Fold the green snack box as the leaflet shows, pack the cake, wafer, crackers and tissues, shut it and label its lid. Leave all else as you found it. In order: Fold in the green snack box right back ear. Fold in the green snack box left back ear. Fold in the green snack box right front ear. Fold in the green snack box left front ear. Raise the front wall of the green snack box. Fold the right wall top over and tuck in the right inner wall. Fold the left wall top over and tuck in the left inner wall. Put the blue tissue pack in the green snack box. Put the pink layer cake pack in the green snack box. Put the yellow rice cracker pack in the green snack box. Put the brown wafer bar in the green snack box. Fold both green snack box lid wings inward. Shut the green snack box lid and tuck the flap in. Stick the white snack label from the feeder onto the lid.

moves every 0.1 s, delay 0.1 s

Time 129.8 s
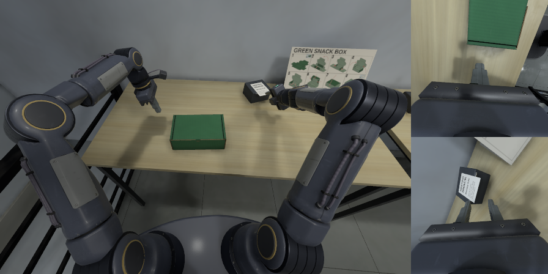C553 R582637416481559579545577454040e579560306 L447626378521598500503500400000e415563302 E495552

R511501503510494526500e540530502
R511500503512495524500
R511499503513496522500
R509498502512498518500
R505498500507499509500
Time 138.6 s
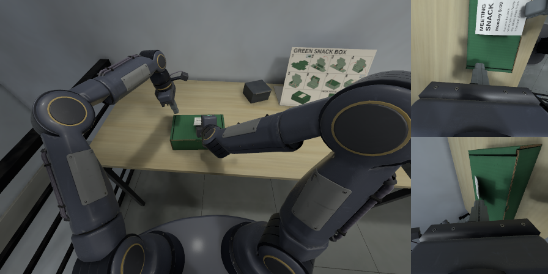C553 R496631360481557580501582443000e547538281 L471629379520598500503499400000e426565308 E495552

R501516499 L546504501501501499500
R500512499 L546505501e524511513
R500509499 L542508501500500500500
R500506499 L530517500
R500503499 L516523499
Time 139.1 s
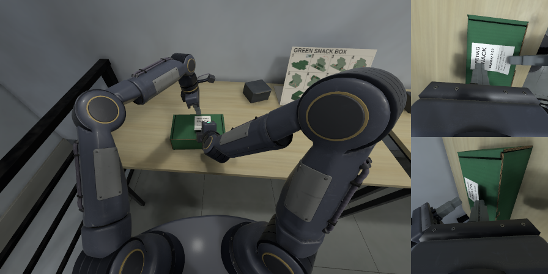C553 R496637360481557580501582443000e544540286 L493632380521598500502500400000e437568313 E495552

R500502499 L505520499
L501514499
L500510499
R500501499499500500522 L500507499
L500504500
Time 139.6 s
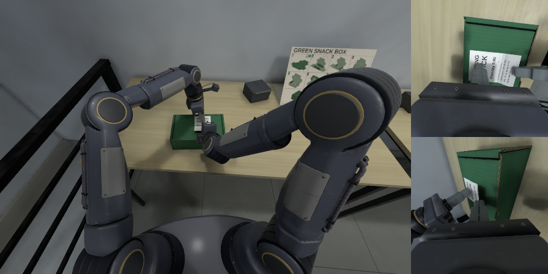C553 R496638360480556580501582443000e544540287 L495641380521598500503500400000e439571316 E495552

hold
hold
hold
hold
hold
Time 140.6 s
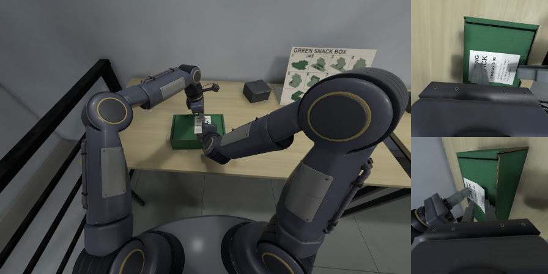C553 R497637358480557580501582442022e545540286 L495641380521598500503500400000e439572316 E495552

R509480473 L500491498
R523479475 L500487490
R538480481 L500490481
R547482489 L501498478
R546484494 L501506479
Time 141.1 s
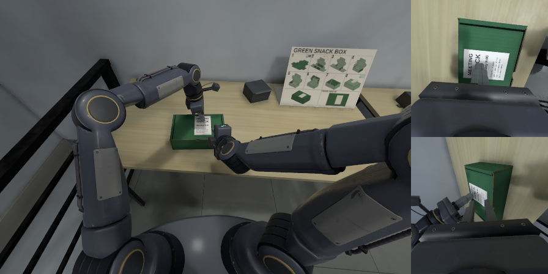C553 R512626347480557580501582442022e566537265 L495638373521598501503500400000e437566312 E495552

R528490497 L500511487
R510496499 L499512495
L499507500
L499502499
L499496499
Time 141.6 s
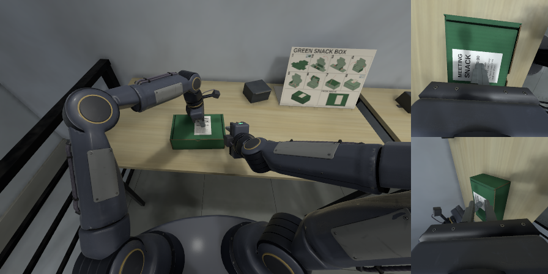C553 R520623346480557580501582442022e573538258 L496642370521598501503500400000e435566311 E495552

L499490498
L500488490
L501491482
L501498478
L500505479
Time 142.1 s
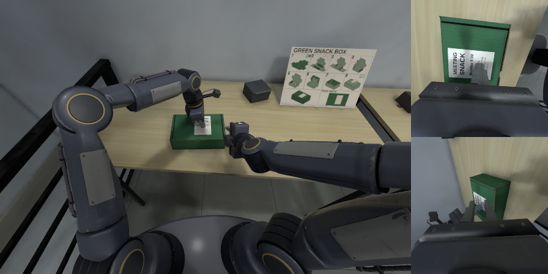C553 R520623346480557580501582442022e573538258 L496638365521598501503500400000e434562308 E495552

L499511487
L499512495
L500508499
R500499499 L500501499
L500494499
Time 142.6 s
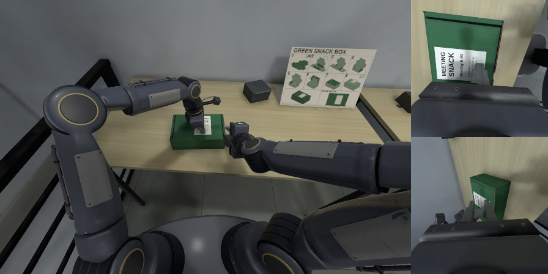C553 R520623346480557580501582442022e573538258 L496642361521598501503500400000e432561306 E495552

L500487499
L500488499
hold
hold
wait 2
R504486495501500499538 L494486495500500500540
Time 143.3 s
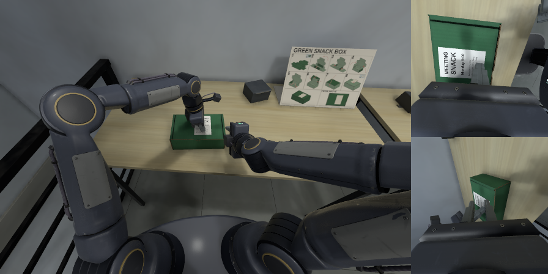C553 R520623346480557580501582442022e573538258 L496638361521598500503500400000e432560305 E495552

R510475492 L486473490500500500540
R525478495500500500500 L471472491501500500540
R538488502 L457480497500500500540
R539494506 L449485500499500500540
R531496505 L449487500500500500529
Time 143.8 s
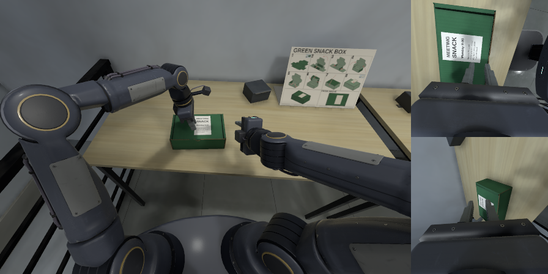C553 R532615346481557580501582443042e585544243 L481627359521598501503500400038e422554295 E495552

R518497502 L449487500
L448486500e478498484
L448486500
L450488500
R500500499 L458489499
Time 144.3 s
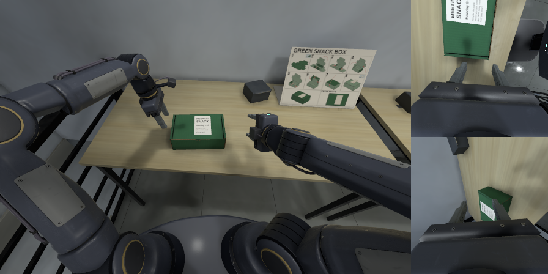C553 R539614347481557580502582442060e586545240 L452620359521598501503500400060e411552285 E495552

L470492500
L483495500
hold
hold
hold
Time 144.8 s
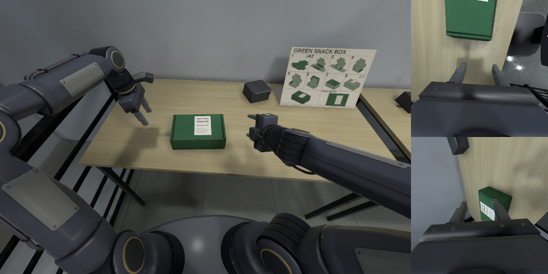C553 R539615347481557580502582442060e586545240 L441618359521598501503500400060e409552283 E495552

hold
hold
hold
hold
hold
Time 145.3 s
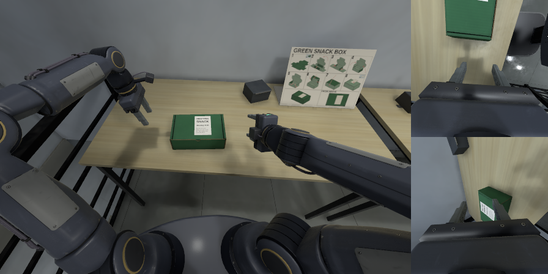C553 R539615347481557580502582442060e586545240 L441618359521598501503500400060e409552284 E495552

hold
hold
hold
hold
hold
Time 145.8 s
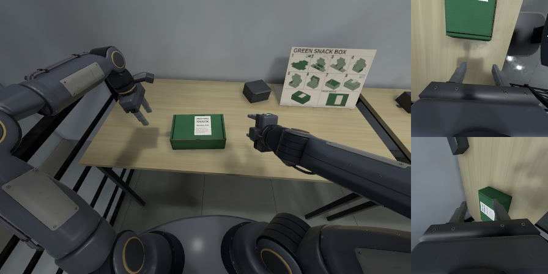C553 R539615347481557580502582442060e586545240 L442618359521598501503500400060e409552284 E495552

done
